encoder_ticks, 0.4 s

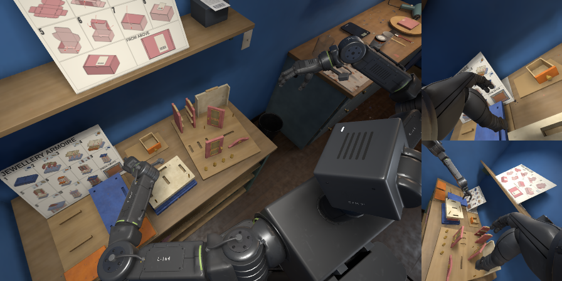R joints 136 80 -112 114 125 -62 -21, 439 -253 534, 12 17 -98, 55 81 21, 66, tips 12 0 105, 20 79 105, 6 79 105, -8 34 56, -18 33 50. L joints 54 65 -74 99 22 -56 79, 578 378 215, 20 8 -98, -90 -37 -21, 66, tips 12 0 104, 20 -79 106, 5 -79 105, -8 -34 56, -18 -33 50. Torso joints 913. Base. Camera 96 309 1069, 44 -29 -85, -50 -87 4
3600,2955,779,3345,3465,1339,1804,66,12,0,105,20,79,105,6,79,105,-8,34,56,-18,33,50,2660,2782,1211,3175,2304,1412,2943,66,12,0,104,20,-79,106,5,-79,105,-8,-34,56,-18,-33,50,913,0,0,2048

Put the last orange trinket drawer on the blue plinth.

3603,2960,780,3349,3464,1336,1806,66,12,0,105,19,79,105,6,78,105,-8,34,56,-18,33,50,2659,2786,1211,3182,2301,1410,2947,66,12,1,104,20,-79,105,5,-79,105,-8,-34,56,-18,-33,50,913,42,19,1928
